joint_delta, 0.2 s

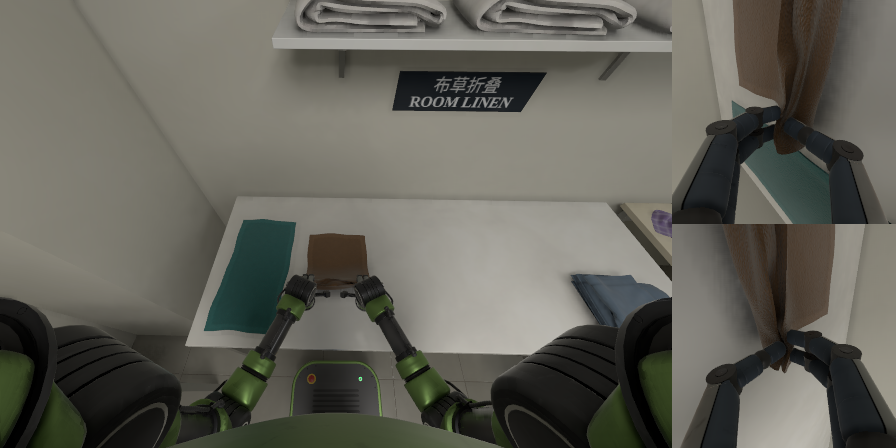R joints -25 -13 98 -2 -82 25, 448 -100 899, 69 -1 -72, 72 -1 69, 0, tips 0 -7 141, 12 11 145, -12 10 145. L joints -24 -13 99 -2 -83 24, 450 105 900, 69 0 -73, -73 0 -69, 1, tips 0 7 140, 12 -11 145, -12 -10 144. Torso joints 807. Base. Head 0 55. Camera 104 0 1802, 57 0 -82, 0 -100 0

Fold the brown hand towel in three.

R467460494496548535499t500520489i500480490m500481490 L470459497496547531499t500482489i500519491m500517491 B500500500 E499500
